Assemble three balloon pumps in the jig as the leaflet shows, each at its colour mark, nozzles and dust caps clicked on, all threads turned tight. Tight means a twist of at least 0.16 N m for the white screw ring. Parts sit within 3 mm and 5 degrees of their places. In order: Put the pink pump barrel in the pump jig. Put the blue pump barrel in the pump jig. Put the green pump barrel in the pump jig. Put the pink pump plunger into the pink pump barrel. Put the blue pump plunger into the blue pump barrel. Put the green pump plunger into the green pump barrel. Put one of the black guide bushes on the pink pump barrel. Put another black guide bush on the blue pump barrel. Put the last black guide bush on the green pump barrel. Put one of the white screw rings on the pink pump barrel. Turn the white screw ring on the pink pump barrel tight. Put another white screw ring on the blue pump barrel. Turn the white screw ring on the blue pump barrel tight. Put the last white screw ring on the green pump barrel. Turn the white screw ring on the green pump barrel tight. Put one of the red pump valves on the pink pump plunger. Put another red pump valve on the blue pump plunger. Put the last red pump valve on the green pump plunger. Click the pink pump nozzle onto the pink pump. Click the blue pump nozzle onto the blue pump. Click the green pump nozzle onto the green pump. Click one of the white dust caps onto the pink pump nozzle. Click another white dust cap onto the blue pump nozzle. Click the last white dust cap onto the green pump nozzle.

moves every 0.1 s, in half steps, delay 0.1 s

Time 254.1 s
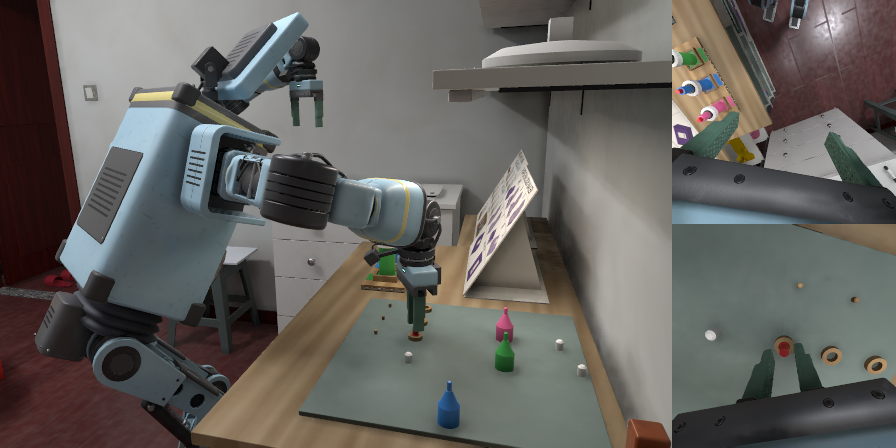C514 R535612485500600501483499598026e486534430 L474523641499600500438500579110e411503669

hold
R500500500
R500500500500500500474
hold
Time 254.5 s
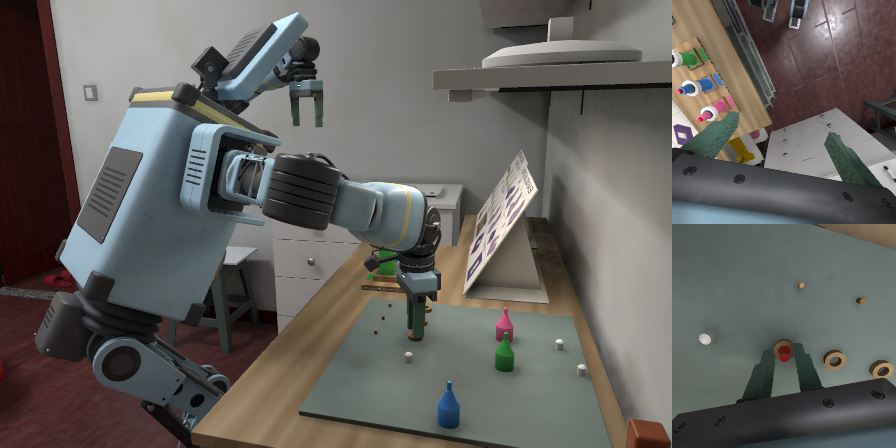C514 R535615485501600501483499599026e487534430 L474523641499600500438500579110e411503669

hold
hold
hold
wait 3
R501474502
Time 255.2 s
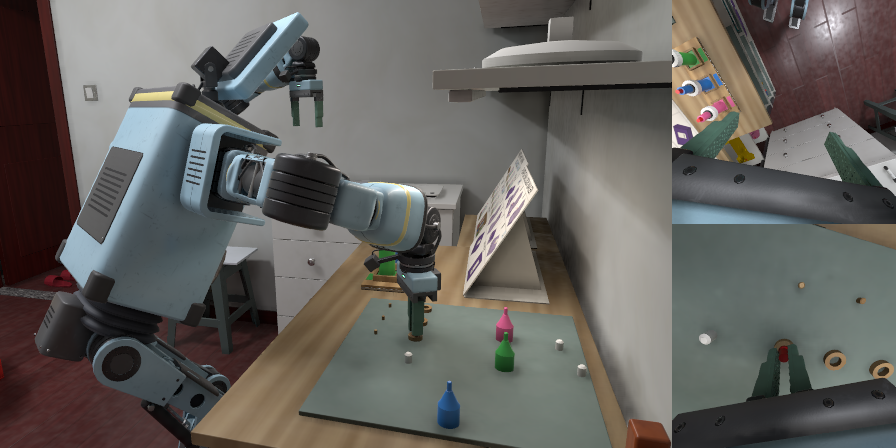C514 R535615485500600501483499599012e487534430 L474523641499600500438500578110e411503669

R500446506
R498428522
R497424542
R496436568
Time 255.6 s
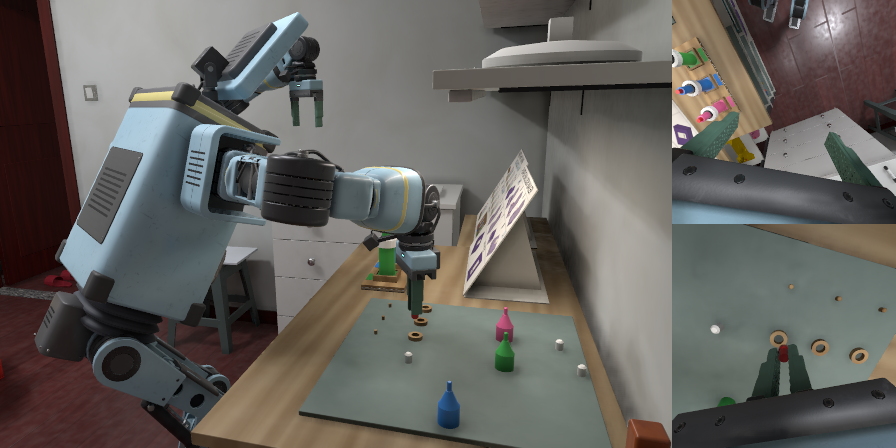C514 R535602489501600501483499599012e486533429 L474523641499600500438500578110e411503669

R495454588
R494466595
R492470597
R494470596
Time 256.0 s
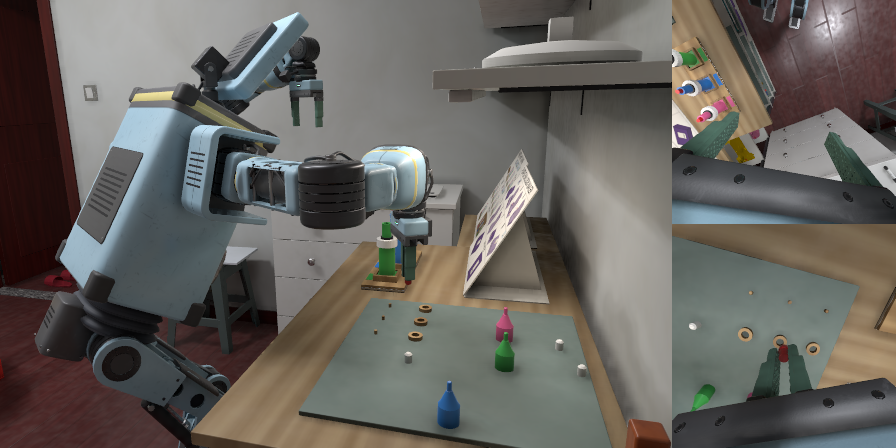C514 R533592507501600500483500599012e497536436 L474523641499600500438500578110e411503669

R494468596
R494468596
R493470599e571506580
R492470597
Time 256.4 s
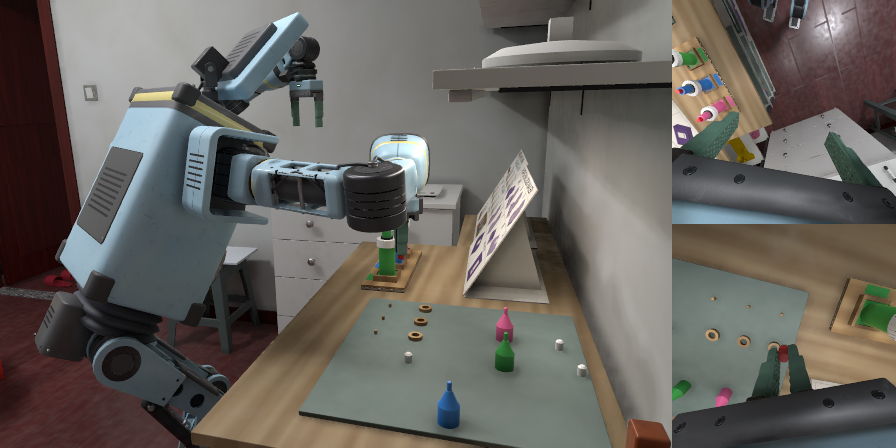C514 R531585528500600501483499599012e514540450 L474523641499600500438500578110e411503669

R494468596
R494470596
R494472596
R494472596
